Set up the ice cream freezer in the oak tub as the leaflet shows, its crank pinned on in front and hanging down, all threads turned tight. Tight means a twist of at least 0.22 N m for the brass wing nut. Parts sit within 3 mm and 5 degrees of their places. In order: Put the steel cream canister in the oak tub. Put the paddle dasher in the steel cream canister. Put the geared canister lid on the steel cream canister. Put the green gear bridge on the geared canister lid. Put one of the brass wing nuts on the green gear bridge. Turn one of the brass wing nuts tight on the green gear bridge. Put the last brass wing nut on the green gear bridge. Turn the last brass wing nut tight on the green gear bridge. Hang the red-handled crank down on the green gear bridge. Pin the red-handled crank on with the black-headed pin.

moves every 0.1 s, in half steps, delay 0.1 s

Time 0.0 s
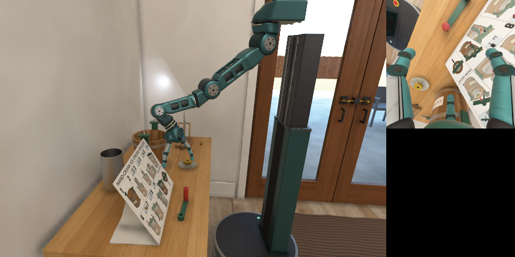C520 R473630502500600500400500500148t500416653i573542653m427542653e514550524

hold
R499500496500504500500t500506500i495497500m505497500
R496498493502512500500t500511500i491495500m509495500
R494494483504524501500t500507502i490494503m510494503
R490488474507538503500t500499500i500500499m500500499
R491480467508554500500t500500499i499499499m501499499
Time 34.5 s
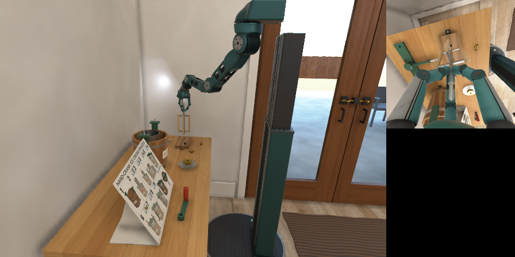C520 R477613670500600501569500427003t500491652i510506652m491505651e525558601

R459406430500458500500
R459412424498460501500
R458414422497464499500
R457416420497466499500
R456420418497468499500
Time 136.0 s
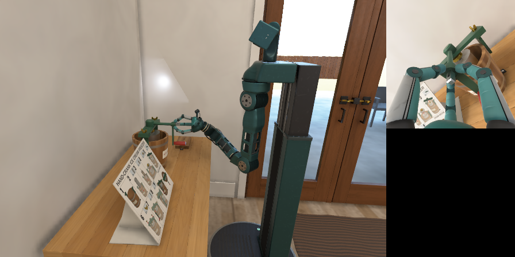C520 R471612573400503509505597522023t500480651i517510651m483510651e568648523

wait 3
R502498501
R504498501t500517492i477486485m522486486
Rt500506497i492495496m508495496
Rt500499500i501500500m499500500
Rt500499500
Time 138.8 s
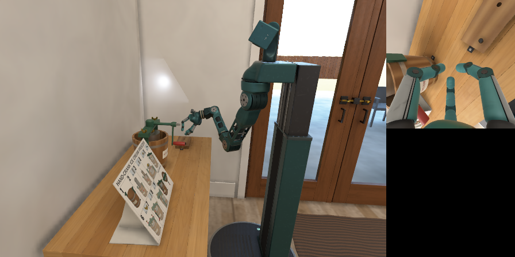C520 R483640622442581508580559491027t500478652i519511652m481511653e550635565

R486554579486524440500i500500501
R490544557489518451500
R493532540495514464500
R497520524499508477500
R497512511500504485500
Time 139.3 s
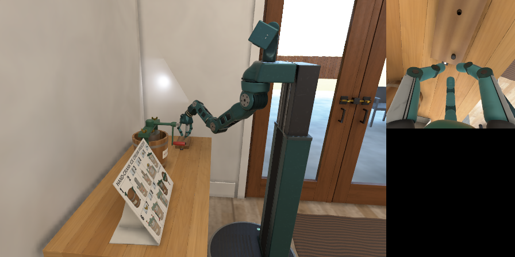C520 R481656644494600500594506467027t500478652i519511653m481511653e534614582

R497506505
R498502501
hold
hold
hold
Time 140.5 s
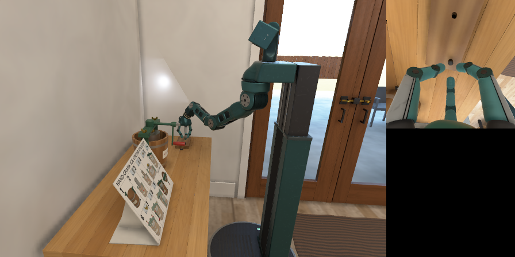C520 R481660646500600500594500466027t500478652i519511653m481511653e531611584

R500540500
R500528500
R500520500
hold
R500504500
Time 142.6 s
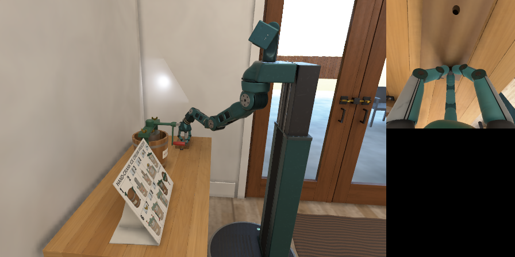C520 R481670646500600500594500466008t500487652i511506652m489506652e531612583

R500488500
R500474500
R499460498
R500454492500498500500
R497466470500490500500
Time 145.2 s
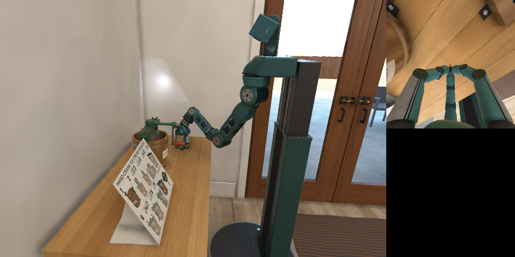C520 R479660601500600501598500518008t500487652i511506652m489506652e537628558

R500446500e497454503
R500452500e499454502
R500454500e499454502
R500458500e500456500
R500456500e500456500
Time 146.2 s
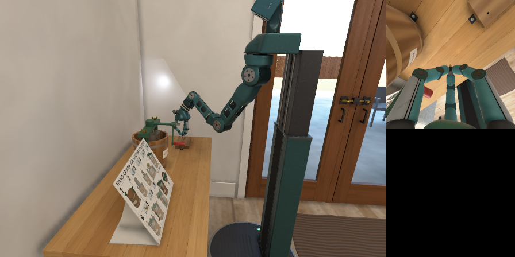C520 R479634601500600501598500518008t500487652i511506652m489506652e536605559

R500454500e500454500
R500454500e500454500
R500456500e500456500
R500458500t500511494i483491490m516492490e500456500
R500458500i483491490m516492491e500456500
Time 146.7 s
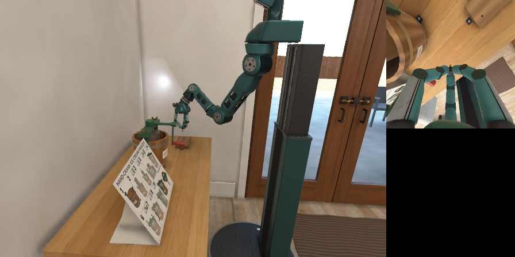C520 R479623601500600501598500518008t500487652i511506652m489506652e536593558

R500456500i483491490m516492491e500456500
R500456500i483491490m516492490e500456500
R500454500i483491490m517492490e500456500
R500456500i483491490m517492490e500456500
R500456500i483491490m517492490e500456500
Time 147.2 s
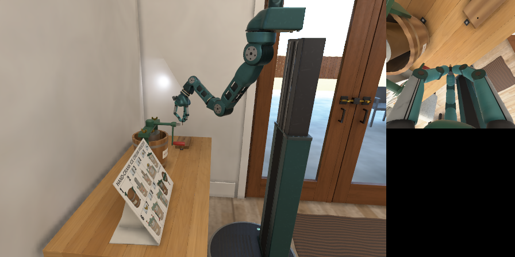C520 R479611601500600501598500518008t500487651i511506652m489506652e536582559

R500456500i483491490m517492490e500456500
R499456498i483491490m517492490e500456500
R501458498i483491490m517492490e500456500
R502462499i483491490m517492490e502456499
R500470500i483492490m517492490e501458498
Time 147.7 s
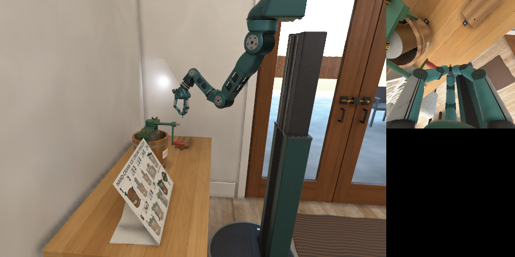C520 R479600601500600501598500518008t500487651i511506652m489506652e536571558

R500478500i483492490m517492490e502470499
R500488500i483492490m517492490
Ri483492490m517492490
Ri483492490m517492491
Ri483492490m517492491
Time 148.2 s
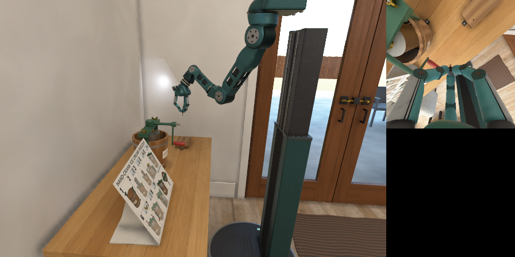C520 R479597601500600501598500518008t500487651i511506652m489506652e537565558

Ri483492490m517492490
Ri483492490m517492490
R499498496500498500500i483492490m517492490
R496498487500492500500i483492490m517493490
R491498471500484500500i483492490m517493490
R488500453500472500500i483492490m517493490
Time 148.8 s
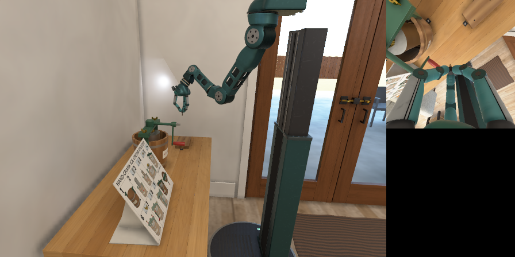C520 R478596599500600501598500522008t500487651i511506652m490506652e537565558

R484500434498460501500i483492490m517493490
R480500414498450501500i483492490m517493490
R479500410498448501500i483492490m517493490
R484500419499450498500i483492490m517493490
R490500438499460498500i483492490m517493490
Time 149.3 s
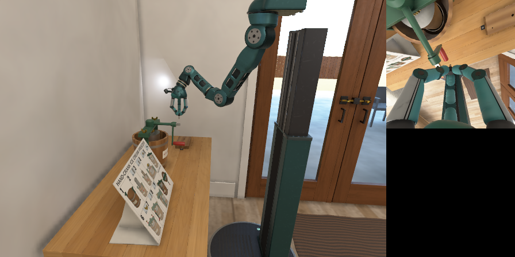C520 R475597582499600500584501554008t500487651i511506652m490506652e535567552

R494500460498474499500i483492490m517493490
R497502478498486499500i483492490m517493490
Ri483492490m517493490
Ri483492490m517493490
Ri483492490m517493490
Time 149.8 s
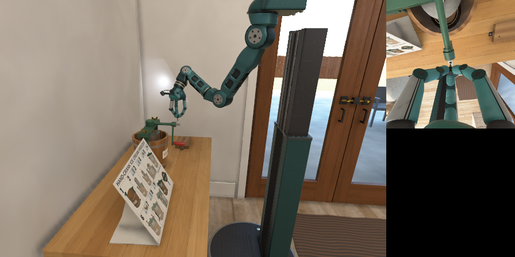C520 R473597573500600500571500571008t500487651i511506652m490506652e533567549

Ri483492490m517493490
Ri483492490m517493490
Ri483492490m517493490
Ri483492490m517493490
R500498500i483492490m517493490
Ri483492490m517493490
Ri483492490m517493490
R500502500i482492490m517493490
R502504499i482492490m517493490
R503506497502500501500i482492490m517493490
R503508497i482492490m517493490
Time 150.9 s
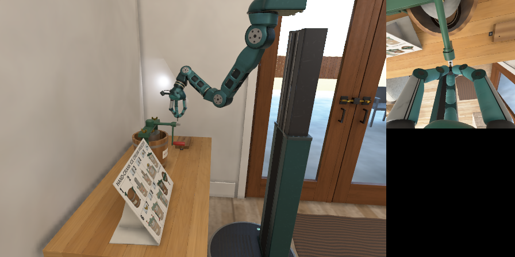C520 R473597573500600500571500570008t500487651i511506652m490506652e533567549

R501512498i482492490m517493490
R500512500i482492490m517493490
R500512500i482492490m517493490
R500512500i482492490m517493490
R500512500i482492490m517493490
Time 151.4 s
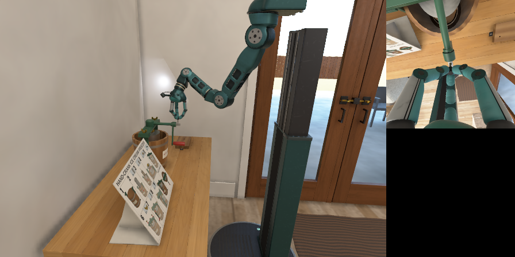C520 R473600572500600501571500570008t500487651i511506652m490506652e535568548

R500512500i482492490m518493490
R500512500i482492490m518493490
R500512500i482492490m518493490
R500512500i482492490m518493490
R502512499i482492490m518493490
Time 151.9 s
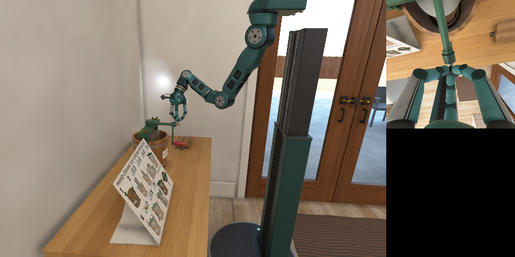C520 R473603572500600501571500570008t500487651i511506652m490506652e535568547

R502510499i482492490m518493490
Ri482492490m518494490
Ri482492490m518494490
Ri482492490m518494490
Ri482492490m518494490
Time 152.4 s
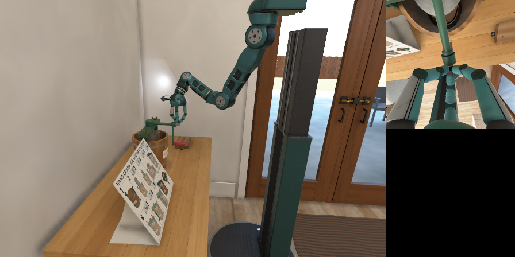C520 R474605572500600501571500570008t500487651i511506653m490506652e536569547

Rt500506497i490495495m510496495
Rt500501500i499500500m501500500
Rt500499500i501500500m499500500
Rt500499500i501501500m499501500
Rt500498499i501501499m499501499
Rt500498499i502501499m498501499
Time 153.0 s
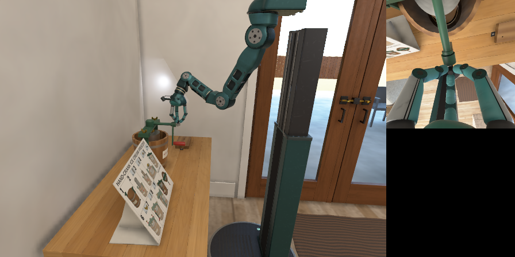C520 R474605572500600501571500570013t500485652i513507653m488507653e536569547

Rt500497500
Rt500499500i503502500m497502500
R500494500t500495501i505503500m494503500
R500480500t500494501i506503500m494503500
R498466501501500502500
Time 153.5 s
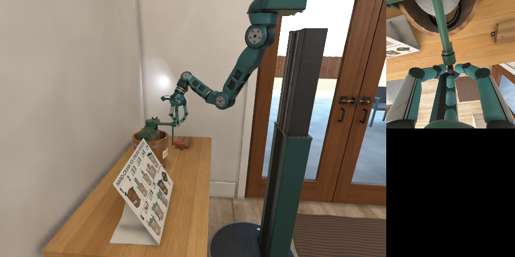C520 R474605572500600501571500570020t500482652i516509652m484509652e536569547

R496456499501502504500t500492500i507504500m493504500
R494454500499504504500t500488500i511506500m489506500
R493460498499504504500t500486500i512507500m487507500
R496468499
R504472501499498496500
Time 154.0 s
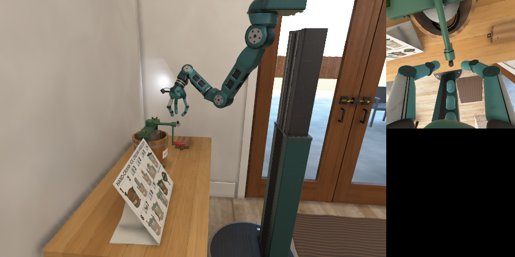C520 R472594572496600501573502569054t500464652i530517652m470517652e534567549

R509476502500494492500
R506486500
R502496499
hold
hold
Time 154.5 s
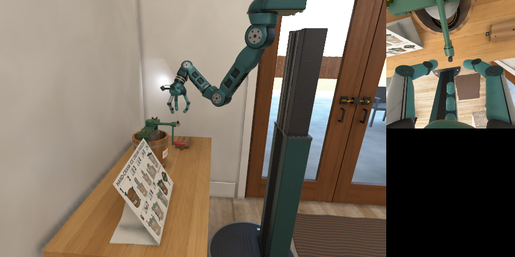C520 R474590572500600501571500571060t500462652i533519652m467519652e532566550

hold
hold
hold
hold
hold
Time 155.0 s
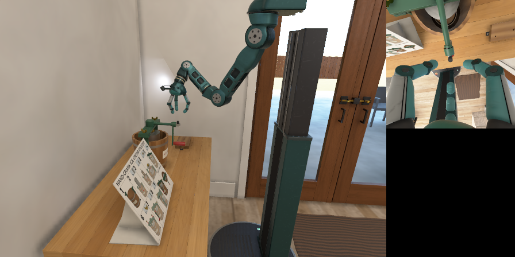C520 R474590572500600501571500571060t500462652i533519652m467519652e532566550

done
